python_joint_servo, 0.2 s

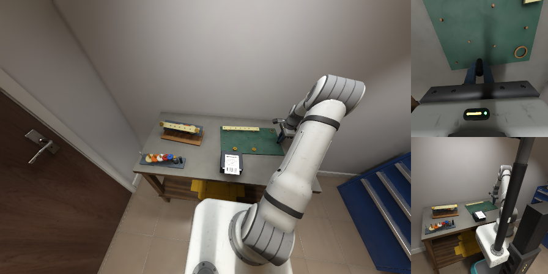R joints 24 48 90 0 42 -116, 605 -244 55, 0 0 -100, 100 3 0, 15. Torso joints 520. Base. Head 8 51. Camera 0 160 746, 63 8 -77, 13 -99 0
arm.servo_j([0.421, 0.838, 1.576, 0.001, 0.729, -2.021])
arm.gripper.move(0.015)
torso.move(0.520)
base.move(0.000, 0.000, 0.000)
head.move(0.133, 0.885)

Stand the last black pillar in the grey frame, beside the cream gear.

arm.servo_j([0.404, 0.779, 1.610, 0.001, 0.754, -2.003])
arm.gripper.move(0.000)
head.move(0.131, 0.885)
